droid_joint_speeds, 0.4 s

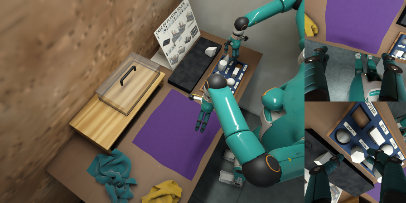R joints 88 98 -88 117 -81 71 88, 374 -383 136, 0 3 -100, -62 78 2, 56, tips 0 -37 146, 12 36 146, -12 36 147. L joints 120 67 -91 105 -65 86 -29, 431 170 297, 0 0 -100, 1 -100 0, 126, tips 0 75 145, 12 -74 147, -12 -74 147. Torso joints 476. Base. Camera 469 633 1121, 21 -47 -86, -93 -36 -4

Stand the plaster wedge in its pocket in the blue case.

[0.12, -0.11, -0.14, -0.30, 0.07, -0.01, 0.44, 0.55, 0.000, 0.000, 0.000, 0.000, 0.000, 0.000, 0.000, 0.000, 0.000, 0.00, 0.00, 0.00, 0.00, 0.00, 0.00, 0.00, 0.00, 0.000, 0.000, 0.000, 0.000, 0.000, 0.000, 0.000, 0.000, 0.000, 0.001, 0.000, 0.000, 0.000]
